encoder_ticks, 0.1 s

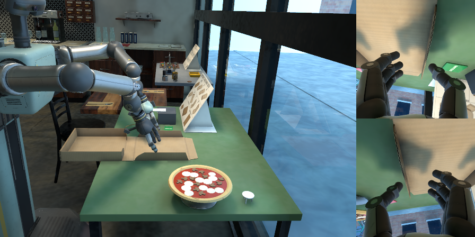R joints 102 29 -113 100 -56 -14 66, 630 -102 872, 42 12 -90, -7 99 10, 55, tips 0 -38 145, 23 44 148, 0 35 146, -23 35 146. L joints 99 31 -109 102 -60 -17 68, 624 105 873, 42 -11 -90, 3 99 -11, 56, tips 0 38 145, 23 -42 148, 0 -35 147, -23 -36 147. Torso joints 676. Base. Camera 655 -1282 1459, 6 93 -36, 100 -5 4
3206,2382,763,3189,1409,1890,2800,55,0,-38,145,23,44,148,0,35,146,-23,35,146,3176,2401,810,3206,1369,1857,2824,56,0,38,145,23,-42,148,0,-35,147,-23,-36,147,676,0,0,2048

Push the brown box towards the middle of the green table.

3208,2428,790,3256,1396,1959,2826,56,0,-37,145,23,37,146,0,35,146,-23,35,147,3180,2442,833,3272,1363,1931,2855,56,0,38,145,23,-36,147,0,-36,147,-23,-35,147,678,0,0,2048
